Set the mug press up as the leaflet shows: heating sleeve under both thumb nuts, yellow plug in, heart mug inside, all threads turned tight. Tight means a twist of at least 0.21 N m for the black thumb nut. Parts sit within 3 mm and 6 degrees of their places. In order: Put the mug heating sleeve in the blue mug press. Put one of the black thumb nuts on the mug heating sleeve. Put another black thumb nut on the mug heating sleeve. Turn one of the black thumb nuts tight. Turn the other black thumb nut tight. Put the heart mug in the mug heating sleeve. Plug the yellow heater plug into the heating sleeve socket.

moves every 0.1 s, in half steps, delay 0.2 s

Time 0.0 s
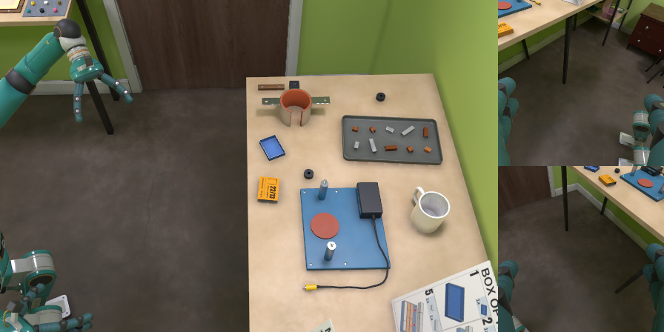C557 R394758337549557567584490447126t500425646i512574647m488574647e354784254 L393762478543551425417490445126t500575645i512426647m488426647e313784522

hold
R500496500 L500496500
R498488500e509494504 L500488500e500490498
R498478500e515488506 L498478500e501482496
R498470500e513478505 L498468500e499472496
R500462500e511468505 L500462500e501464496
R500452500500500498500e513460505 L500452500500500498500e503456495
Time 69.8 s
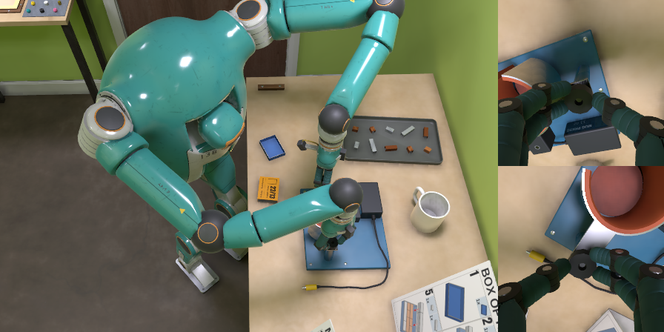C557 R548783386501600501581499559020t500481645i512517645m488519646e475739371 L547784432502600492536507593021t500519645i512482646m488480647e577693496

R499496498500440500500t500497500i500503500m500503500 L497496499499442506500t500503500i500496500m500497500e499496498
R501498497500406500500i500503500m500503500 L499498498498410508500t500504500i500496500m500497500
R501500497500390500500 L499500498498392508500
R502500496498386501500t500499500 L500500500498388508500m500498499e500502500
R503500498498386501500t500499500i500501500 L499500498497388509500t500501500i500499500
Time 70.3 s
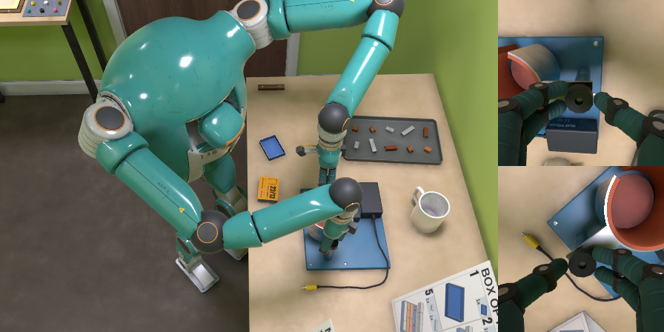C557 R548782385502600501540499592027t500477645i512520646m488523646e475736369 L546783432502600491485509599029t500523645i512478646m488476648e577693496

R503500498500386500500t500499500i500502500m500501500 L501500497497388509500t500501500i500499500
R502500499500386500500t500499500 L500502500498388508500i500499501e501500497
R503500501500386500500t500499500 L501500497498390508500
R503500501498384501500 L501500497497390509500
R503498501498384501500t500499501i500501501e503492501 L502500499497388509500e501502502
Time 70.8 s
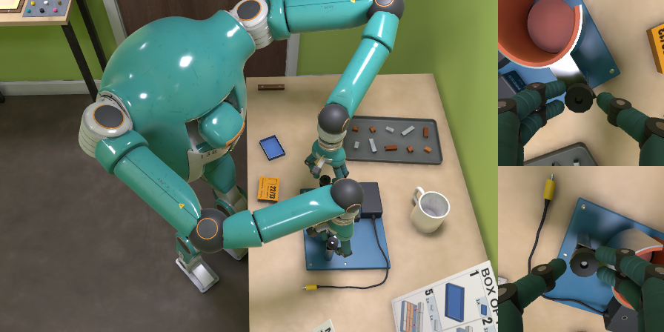C557 R549782385502600501439501580030t500476645i512523646m488524646e475731367 L546783431502600491407505537032t500525645i512476646m488475647e577694496

R504500502500386500500 L500500500497388509500
R502500503500386500500 L501500497498388508500
R501498502500386500500 L502500499499388510500e500500500
R501500502500384500500 L503500501497388509500
R499500503500386500500 L503498501497390509500
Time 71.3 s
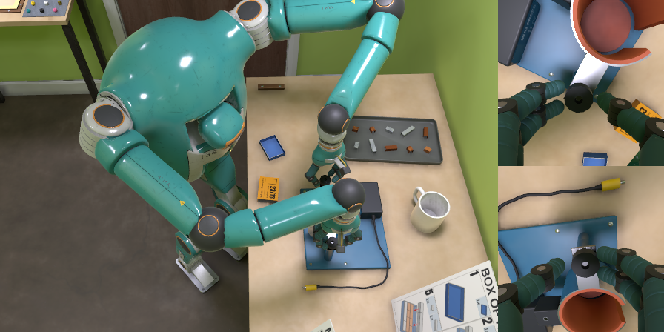C557 R549782385502600501401502485032t500475646i512524647m488524646e476729367 L546784431502600491421496439032t500525645i512476647m488475647e577695496

R499502503498386501500 L501500502498390508500m500501500e501502502
R499498503498386501500 L503500501498388508500
R498500501500386500500 L502500499498388508500
R497500502500386500500 L501500502497388509500e501502502
R497500502500386500500 L501500502497388509500
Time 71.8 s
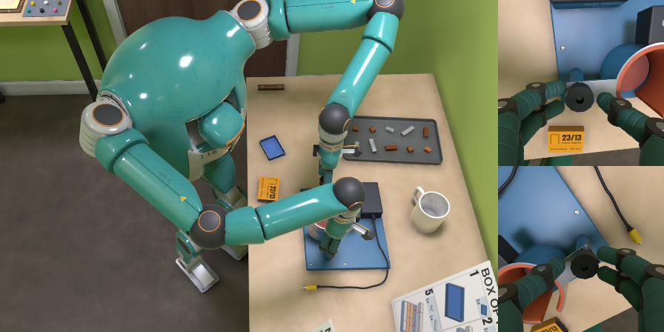C557 R549782386501600501465501406032t500475646i512524647m488524646e476725367 L547783431502600491512491401032t500525645i512476647m488476647e578696497

R498500501500386500500 L501500502498390508500
R498498501500386500500 L499500503499390510500e499500498
R497500499498386501500 L499502503498390511500
R496500498498386501500e497500499 L498500501497388509500
R496502498500386500500 L498502501498388508500
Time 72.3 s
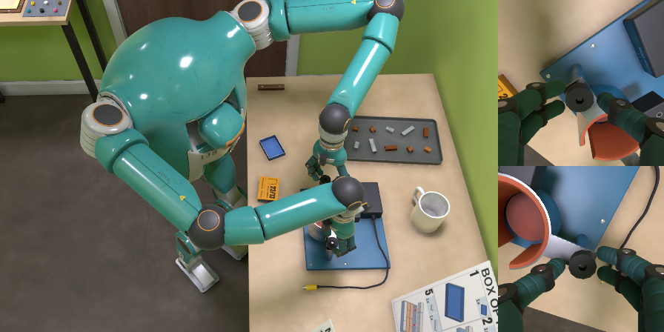C557 R549782387501600501565500424032t500475646i512524647m488524646e476724366 L547783431502600492592495461032t500525645i512476647m488476647e578696498

R497504499500392500500 L498502501498396508500
R499504498500432500500 L500502500499436506500
L500502500499476503500
L500502500500496500500
R500500500498500501500 L500500500
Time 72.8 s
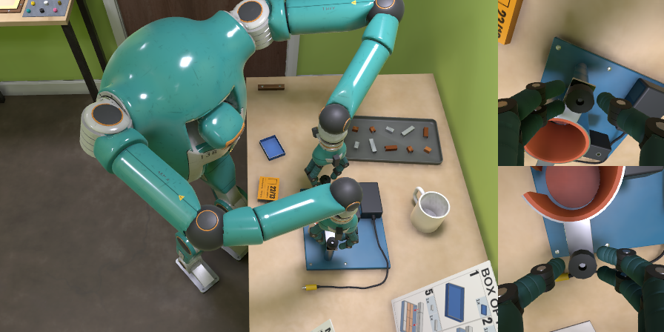C557 R548783386502600501600498496032t500475646i512524647m488524646e475723365 L547784432502600491592502539032t500525645i512476647m488476647e578698498

hold
R500500500500500500500t500505500i500496500m500496500 Lt500496500i500505500m500504500
Rt500506500i500495500m500495500 Lm500505500
R500500500500502500500i500495500 L500500500500502500500t500496500i500505500m500505500
R500500500500508500500t500503499i500498500m500498500 L500500500500508500500i500503499m500502499e499492498
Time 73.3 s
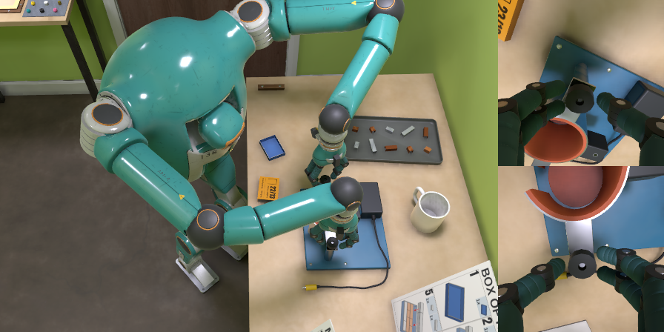C557 R548783386501600501600499496028t500477646i512522647m488523646e475723365 L547784432502600491592501539028t500523645i512478647m488478647e578698498

R500500500500522500500t500508497i500495498m500494498 L501500502501520497500t500492498i500507498m500507498
R500500500500558500500t500509496i500494498m500493498 L500500500501552494500t500491497
R504498502502592499500t500506498i500496499m500495499 L502500499501584494500t500494497i500504498m500506498
R504498502502608499500t500506498m500495499 L502500499503602493500t500494497m500506498e499496498
R504498502500612500500t500507498 L502500499502604492500t500492497i500506498m500508498
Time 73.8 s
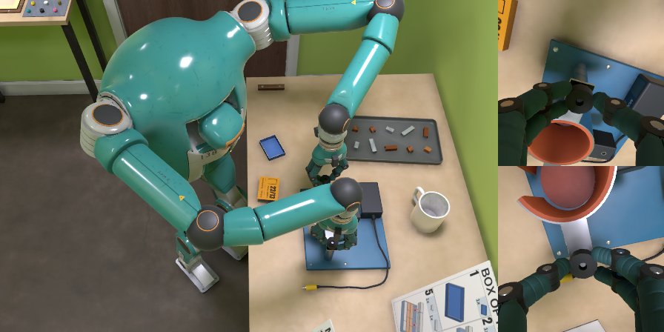C557 R548783386501600501594499466021t500481645i512518646m488520646e475724365 L547784432502600491599499512020t500519645i512483646m488480646e578697498

R504500502500614500500t500508497i500496498m500494498 L501500497502604492500t500491497
R504500502502614499500t500510497i500494498m500493498 L501498497502606492500t500489497i500507499m500509498e498494497
R506498501502614499500 L501498497501606490500
R506498501500614500500t500509497i500495499e502512506 L499500498501606490500m500508498
R504500499499614498500t500508497 L499500498502604492500t500491497i500505498m500508498
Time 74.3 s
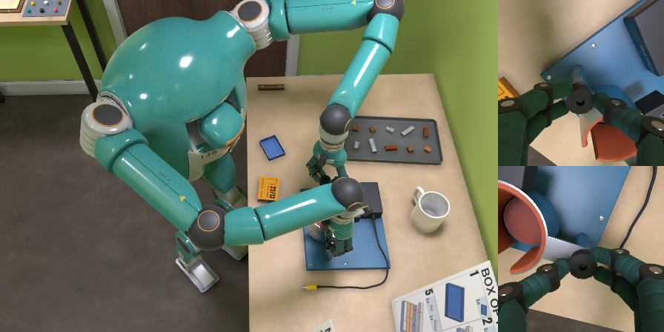C557 R548783386501600501518501402020t500481645i512518646m488520646e476725366 L547784431502600491566493425020t500520645i512484646m488481646e578696497

R504500499499614498500t500507498i500496499m500494498 L499500498502604492500t500492497m500507498e498494494
R505498497502614499500t500505498m500495498 L499500498502606492500i500504498m500506498
R503500498502614499500i500496499 L497500499501606490500t500495498i500502499m500504499
R502500496500614500500t500504499m500495499 L497500499501604490500e498496497
R501500497499606498500m500493499 L497500499502598492500
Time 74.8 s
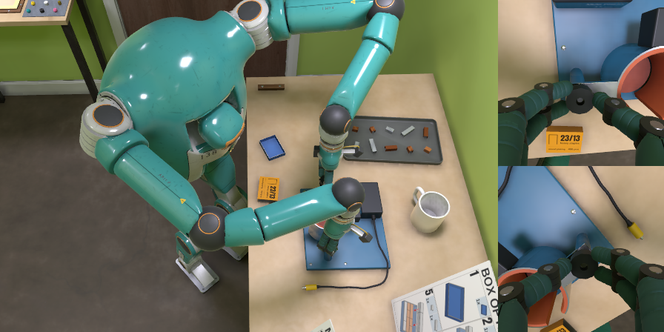C557 R549783386501600501423502436021t500482645i512518646m488521647e476728367 L547784431502600492475492404020t500520645i512484646m488481646e578695496

R502500499499566498500t500505498m500493498 L497500499501562494500t500493497i500504499m500505499
R502500499500524500500 Lt500495498i500503499m500504499
Rt500504499i500497499m500495498 L500500500500504500500t500494498i500504499m500506499
Rt500503499 Lt500492497i500506498m500507498
Ri500496499m500493498 Lt500493498
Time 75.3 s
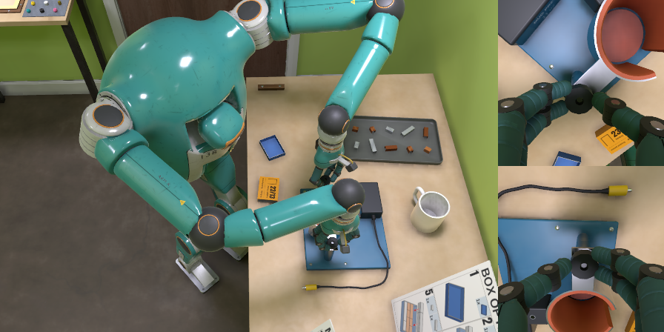C557 R549783385501600501400501492021t500482645i512519647m488521647e476729367 L547784431502600491427496432021t500520645i512483646m488480646e577695496

R500500500500506500500t500507498i500494498m500491498 L500500500500506500500t500492497
R500500500502538499500t500516494i500486495m500484495 L498500501501536497500t500485494i500511496m500512496
R499500498502570499500t500525487i500479491m500476490 L498500501501568494500t500480491i500515494m500516495e499494498
R497500499500588500500t500527485i500477490m500475489 L498500501501586494500t500480491m500517495
R497500499500592500500t500528485m500474489 L498500501501590494500
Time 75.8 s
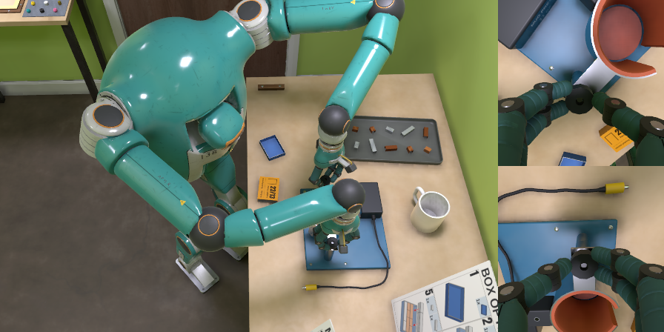C557 R549783385502600501401502511019t500483645i512518646m488520646e475730367 L547784431502600491415497447019t500519645i512484646m488481646e577694496

R497498499500592500500 L498500501502588492500m500517494
R496498501500590500500 L498500501502586492500e499494498
R496498501500578500500 L498500501501576494500
R497498502500564500500e499514506 L499500503501562494500
R498498501500558500500 L499500503501556494500t500478490i500517493m500519493
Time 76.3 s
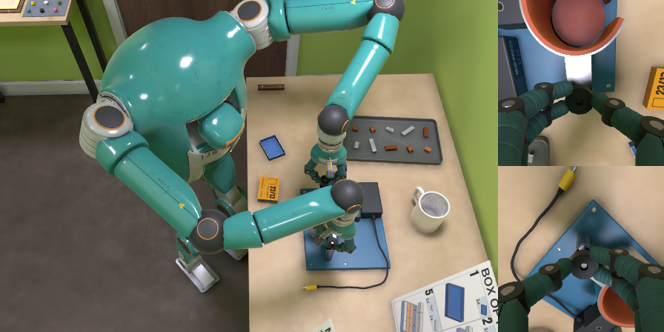C557 R548783385502600501441500581018t500483645i512517646m488519646e475732367 L546784431502600491403504524018t500518644i512484646m488481646e577694496

R498498501500556500500 L499500503501554494500t500476488i500519491m500521491
R497498502500556500500 L499500503501554497500t500473486i500522490m500524490
R498498504500556500500 L501500502501556497500e498494501
R499500503500558500500 L501500502501556494500t500474487
R499500503500558500500 L501500502501556494500
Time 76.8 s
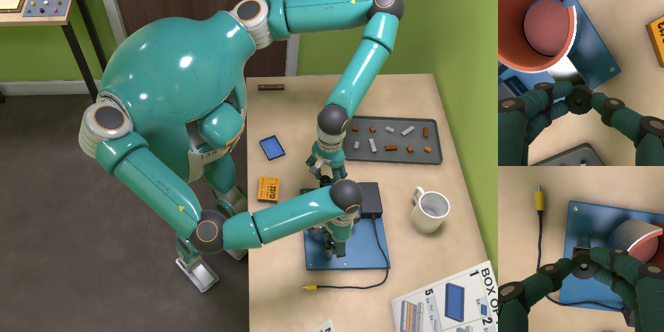C557 R548783385501600501490500599018t500483645i512516646m488519646e475735368 L546784431501600491427507568018t500518644i512484646m488481646e577694496

R499498503500558500500 L501500502501556494500
R499498503500554500500 L501500502499552496500
R499500503500536500500 L504500502501534497500
Li500515493m500525489
R504498502
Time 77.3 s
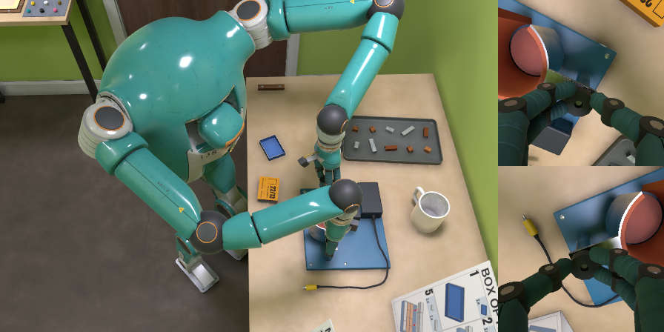C557 R547783385501600501537499593018t500483645i512516646m488520646e475737369 L545784431502600491467509594016t500517644i512488645m488481647e577693496

Ri500482492m500473488
R506500501500506500500 L507500503499506498500
R506500501499524498500 L507500503501526497500
R504498502499544498500 L507500503501546494500
R506498501500554500500 L507500503501556494500e498492501
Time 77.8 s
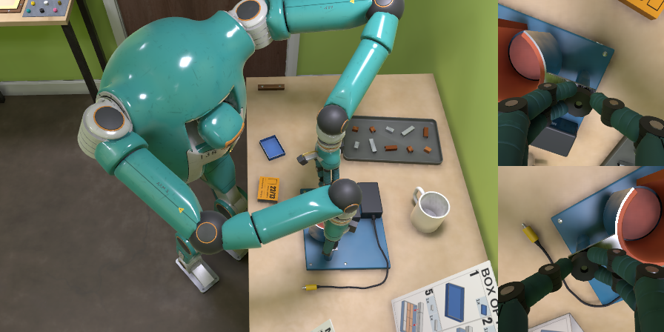C557 R547783385501600501544499590017t500483645i512514645m488520646e475737369 L545784431502600491472509596016t500517644i512488645m488480647e577694496

R506498498500554500500i500486494m500472488 L508500502501556494500m500527488
R508498497499534498500i500489495 L507500500501536497500
R508498495499514498500
Ri500493496m500471487 L509500499i500513494m500526489
hold
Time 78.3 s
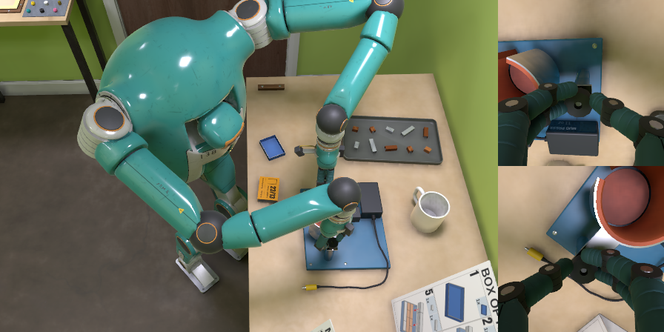C557 R547783386501600501573499568014t500484645i512508644m488521646e475739370 L545784432502600492509508599015t500517644i512489644m488479647e577693496

R508498495499506498500
R508498495499518498500 Lm500527488
R508498495500532500500
R508498495500540500500
R510498493499540498500i500494497m500469486
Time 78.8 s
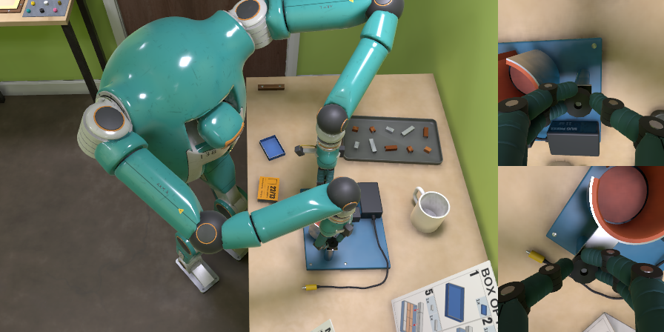C557 R547783387501600501580499560014t500484645i512508644m488522647e475739370 L545784432502600492509508599015t500517644i512489644m488479647e577693496

R509500492499526498500t500525487i500493496m500471487
R508500487
hold
hold
Rt500513495i500500501m500484495 Lt500487495i500506498m500515495
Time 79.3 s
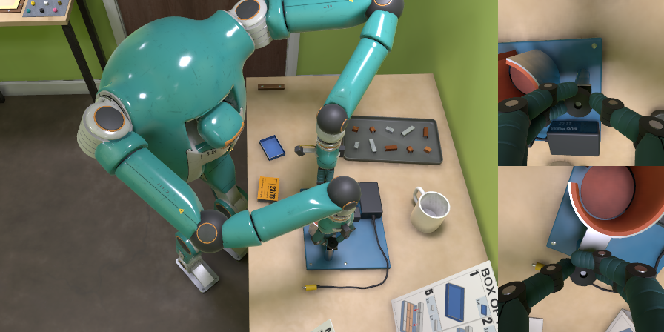C557 R547783388501600502589498545007t500485644i512497638m488521647e475740371 L545784432502600491509508599015t500517644i512489644m488479647e577693496

Rt500499500i500501501m500499500 Lt500501500i500501500m500501500
Rt500499500i500503501m500501500 Lt500501500i500499500m500499500
Rt500498499i500504500m500502499 Lt500502500i500498500m500498500
Rt500498499i500505500m500503499 Lt500502500i500497500m500497500
Rt500493500i500517504m500507500 Lt500508500i500489500m500493499
Rt500492500i500526507 Lt500519501i500476501m500484499
Rt500493501i500533509m500502500 L503500498500500500500t500525501i500467500m500479499
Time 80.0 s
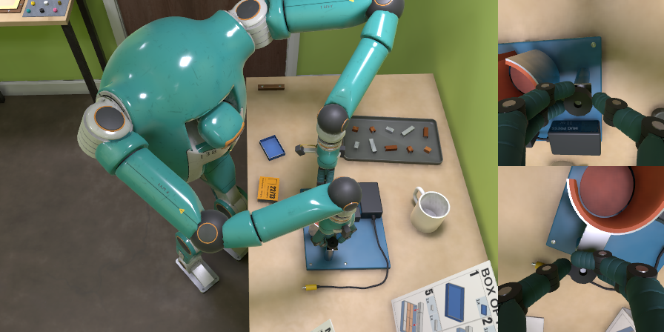C557 R547783387501600502590499544015t500480644i512499637m488525646e475740371 L546784432502600492511508599024t500521644i512484645m488476647e577693496

Rt500497501i500537510m500498500 Lt500527501i500467500m500475500
Ri500535508m500497500 Lt500526500i500472500m500474500
Ri500505502 Lt500519500
Ri500492500 Lt500512499
Ri500488499 Li500497500
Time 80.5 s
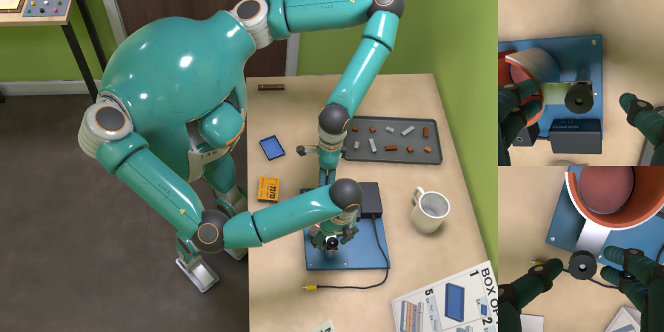C557 R548783386501600501590499544043t500473646i512538648m488527647e475740371 L547784431502600492511508599097t500557646i512442646m488443647e577693496

Lt500502500
hold
hold
R500488500i500499500 L500488500
R500470500 L503468501t500499500
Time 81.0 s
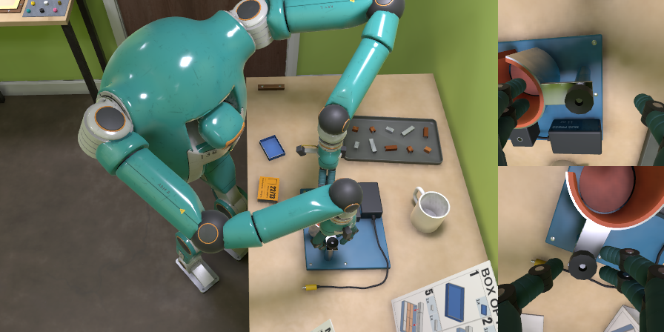C557 R548783386501600501590499544037t500473646i512527647m488526647e475740371 L546784432502600492511508599110t500565646i512437646m488438647e577693496

R492448491498498497500 L526458495498488501500
R476432478493494493500e480484470 L562464486499464503500
R461420466487488487500 L588478478499442506500
R451416454481482479500e443472435 L597490477499430506500e501500509
R446414450476478475500e427458426 L598498479499424506500e500504500
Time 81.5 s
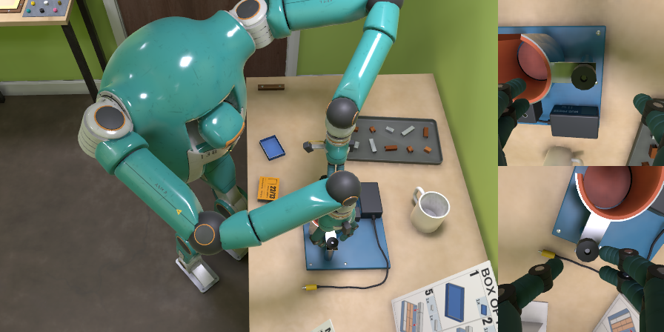C557 R544771383505600497588497547036t500473646i512526647m488526647e471736365 L555776430502600491493509599109t500564646i512437646m488438647e576690501

R443414449475478473500e425458432 L597500477497420507500e503508493
R444416451474478474500 L597502477497420507500e503512486
R446416450471478478500 L599500476497422507500e502514482
R444414448470478479500 L599498476497422507500e501514473
R444416448469480478500 L597500477499420506500
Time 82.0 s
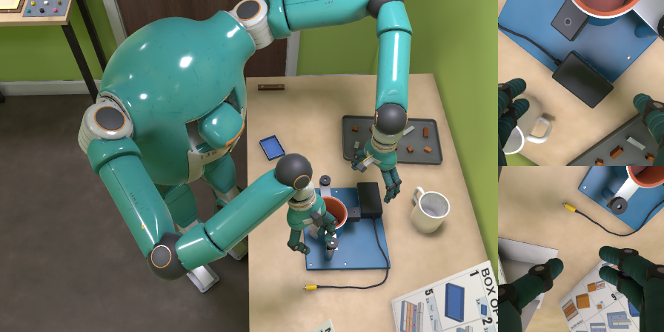C557 R530748369531592478575490565036t500473646i512526647m488526647e451725348 L582776423501600491428507569109t500564646i512437646m488438647e577692498

R443418449469482478500 L596506478499420506500
R446420450471482481500 L593510478497422507500
R455430457476486485500 L582520480499436506500
R466446467485492491500 L564528484499458503500
R479466478492496495500 L539526491498478501500
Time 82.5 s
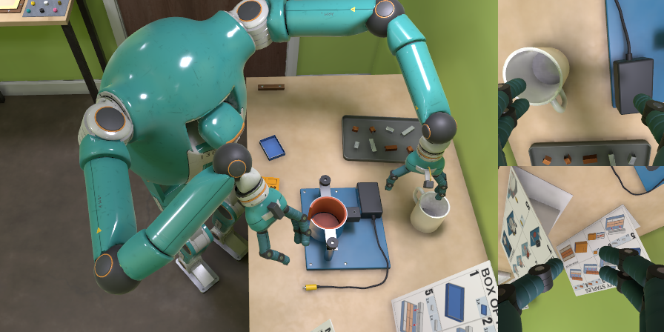C557 R515725355554575461561498579036t500473646i512526647m488526647e429717340 L608777417500599490400501503109t500564646i512437646m488438647e577700487

L519514497499492498500
R497496499 L504502499
hold
R500500500
L508506497499496498500t500495500i500506500m500505500
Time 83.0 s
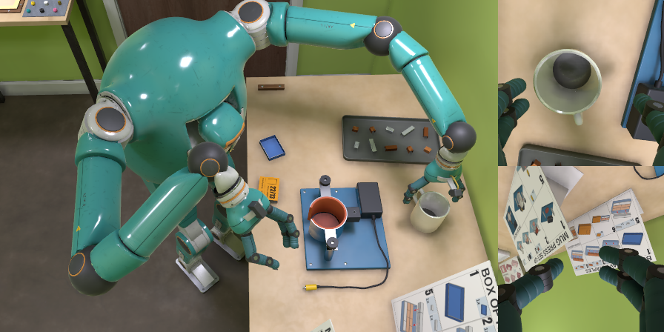C557 R511719351557571459559500581036t500473646i512526647m488526647e424715340 L615781415501599490401500489109t500564646i512437646m488438647e576704483

L523516492499488498500
L525528491499488498500i500506500
L514536493500494500500t500498500m500504500
L505530497500498500500i500502500
Lt500498500m500502500
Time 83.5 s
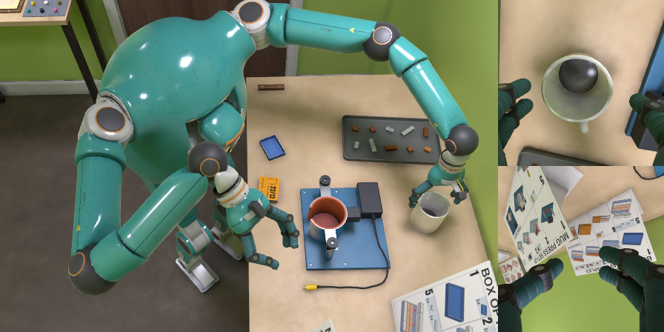C557 R512719351557571459559500581036t500473646i512526647m488526647e424715340 L619786414503599489402501482099t500559646i512443646m488442647e576709479

Lt500499500i500503500m500502500
Lt500493501i500507501m500506501
Lt500499500i500500501m500499500
Lt500497499i500505500m500504500
Lt500498499m500503499
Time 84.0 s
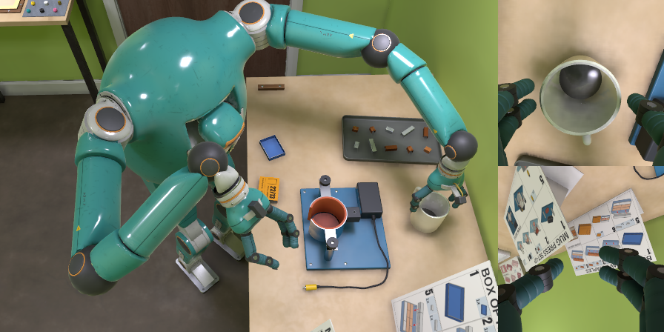C557 R511719351557571459559500581036t500473646i512526647m488526647e424715340 L619788414502599489402501482090t500555646i512448647m488447647e575710478

Li500504500
Lt500497500i500505500m500505500
Lt500496500i500505500m500506500
hold
Lt500497500i500505500m500505500
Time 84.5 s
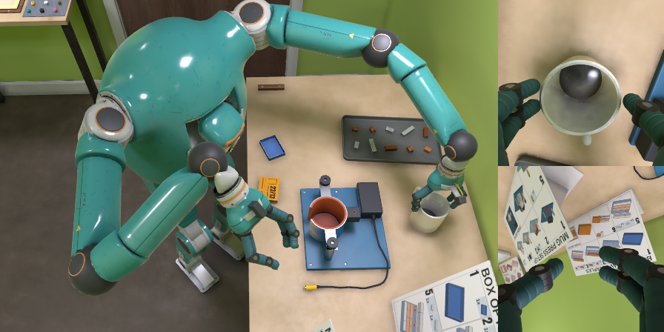C557 R512719351557571459559500581036t500473646i512526647m488526647e424715340 L619788414503599489402501482082t500552645i512452647m488451646e575710478

Lt500497500i500505500m500501500
Lt500500501i500499500
Lt500489500i500508500m500509500
Lt500476497i500518498m500519498
Lt500467494i500527496m500527496
L500494500
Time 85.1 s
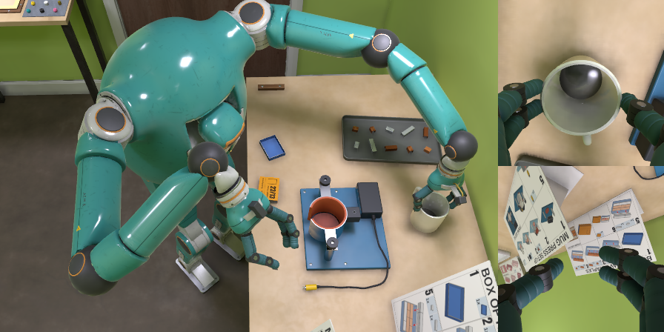C557 R512719351557571459559500581036t500473646i512526647m488526647e424715340 L619788414502599489402501482073t500546646i512456647m488456646e575710478

L500480500t500466493i500528495m500529495
L490454499500496500500
L472428497500488500500
L449410495500474500500e497422528
L429404494500458500500e491412530
L414406492500448500500e485414529
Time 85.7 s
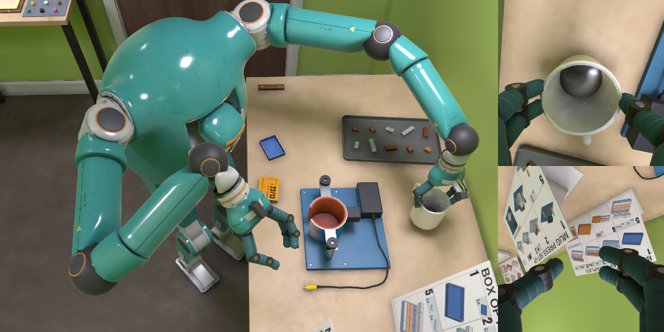C557 R512719351557571459559500581036t500473646i512526647m488526647e424715340 L615778413503599489403501476072t500546646i512457647m488456646e576699483

L405416493500442500500e482422519
L395438492501438502500
L383464488499438503500
L375488488500440500500
L373496488500442500500
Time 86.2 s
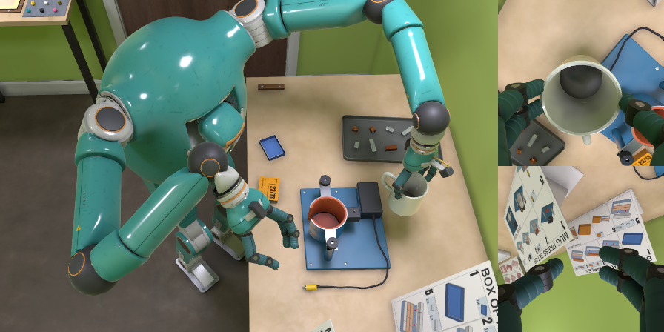C557 R512719351557571459559500581036t500473646i512526647m488526647e424715340 L590757411508599492427500431072t500546646i512457647m488456646e571680487

L371498486498442501500e465458458
L374504489499442503500e460460450
L389510491501452502500
L419518493500468500500
L452518496498484501500
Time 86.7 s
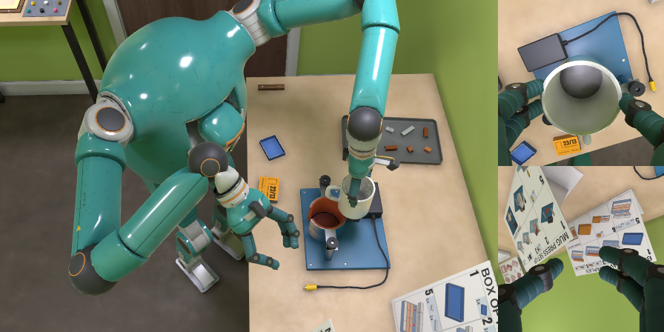C557 R511719351557571459559500581036t500473646i512526647m488526647e424715340 L556757409511599496472500404072t500546646i512457647m488456646e562669477

L480510499
hold
hold
hold
L503512501501496502500
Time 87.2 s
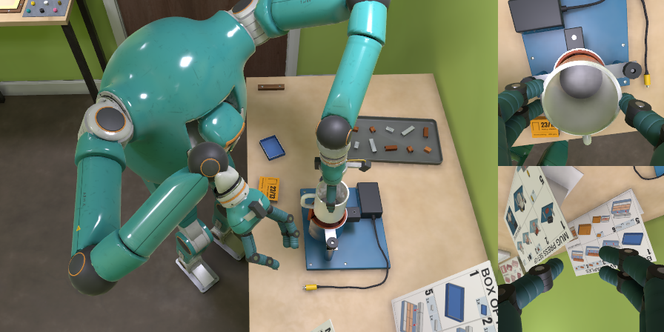C557 R512719351557571459559500581036t500473646i512526647m488526647e424715340 L547761408511599497482499402072t500546646i512457647m488456646e560669473

L504528502502494503500
L502538503
L501542502
L500554500
L500564500
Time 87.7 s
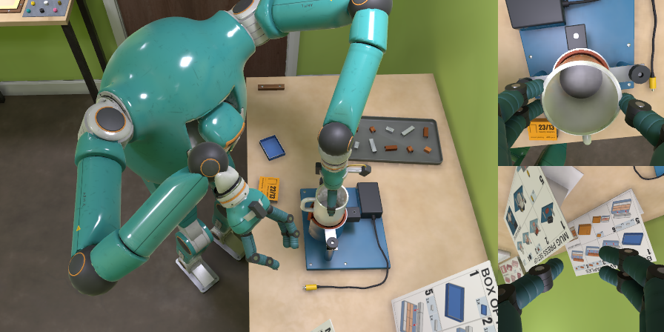C557 R512719351557571459559500581036t500473646i512526647m488526647e424715340 L547768408510599498485500401072t500546646i512457647m488456646e561673471

L500558500e499522477
L500544500e497516481
L499528498e500514488
L500520500
L500510500
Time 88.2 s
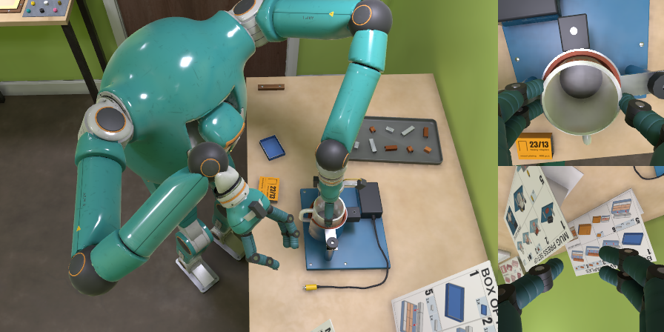C557 R512719351557571459559500581036t500473646i512526647m488526647e424715340 L547782408510599498485500401072t500546646i512457647m488456646e562679465

L500502500
L498500501
hold
L498502501t500474496i500521497m500522497
Lt500491500i500507500m500507500
Lt500501500i500499500m500499500
Lt500502500i500498500m500498500
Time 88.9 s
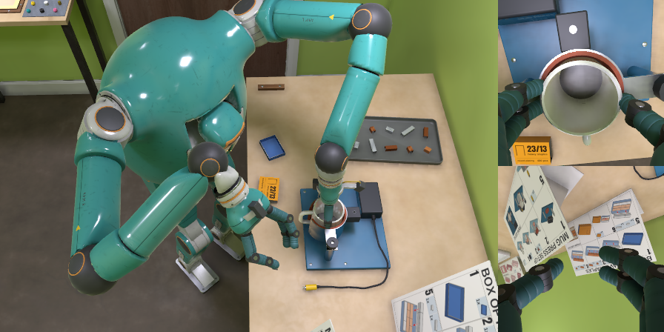C557 R512719351557571459559500581036t500473646i512526647m488526647e424715340 L547784408510599498485500401074t500547646i512456647m488456647e562680465

Lt500503500i500497500m500497500
Lt500503500i500496500m500496500
Lt500510500i500488500m500489500
Lt500508500i500490500
Lt500505500
Lm500498500
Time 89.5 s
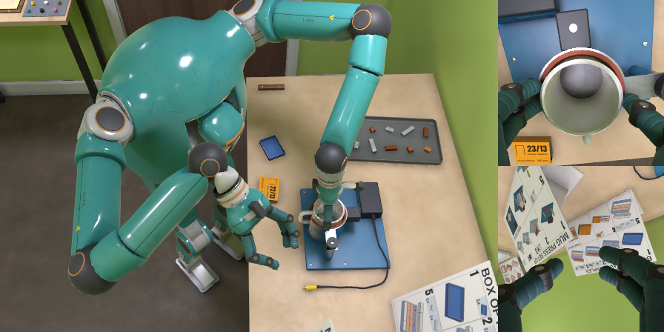C557 R512719351557571459559500581036t500473646i512526647m488526647e424715340 L547784408510600498485500401090t500555646i512448647m488447647e562680465

hold
hold
L502496499
L502482499
L500468500
L498460501
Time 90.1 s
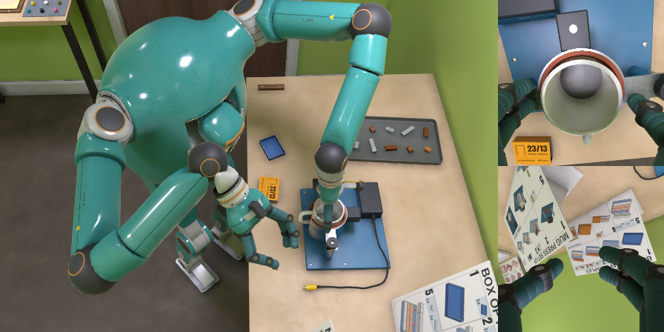C557 R512719351557571459559500581036t500473646i512526647m488526647e424715340 L547782408510599498485500401097t500557646i512444647m488444647e562680465

L500460500
L500474500
hold
L500500500
hold
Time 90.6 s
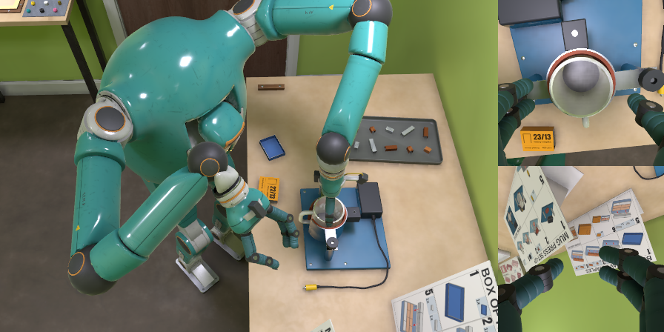C557 R512719351557571459559500581036t500473646i512526647m488526647e424715340 L547775408510599498485500401097t500558646i512444647m488444647e561676468

L499500496t500495500i500504500m500504500
L492502477t500487500i500512500m500512500
L488502456500498500500m500512500
L484502443499496503500i500512500m500512500
L481502438499494503500t500496500i500512500m500512500
L482504440499494503500t500497500i500512500m500512500
